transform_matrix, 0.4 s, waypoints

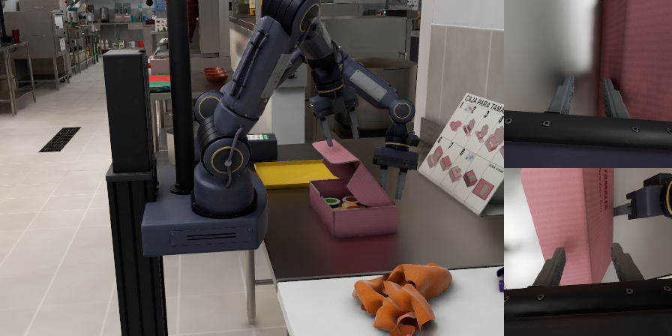R 378 -34 1027, 26 1 -96, 96 4 26, 59. L 520 -17 860, -20 -28 -94, -98 3 20, 36. Base. Camera -1 -1405 1366, 10 95 -28, 99 -11 -2
right matrix: -0.041 0.964 0.263 0.378 0.999 0.039 0.013 -0.034 0.002 0.263 -0.965 1.027; gripper: 0.059
left matrix: 0.028 -0.980 -0.198 0.520 -0.961 0.029 -0.275 -0.017 0.275 0.198 -0.941 0.860; gripper: 0.036
base: 0.000 0.000 0.000

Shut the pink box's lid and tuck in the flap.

right matrix: -0.041 0.964 0.262 0.360 0.999 0.039 0.013 -0.035 0.003 0.263 -0.965 0.979
left matrix: 0.020 -0.979 -0.202 0.516 -0.961 0.037 -0.273 -0.017 0.275 0.199 -0.940 0.860; gripper: 0.046
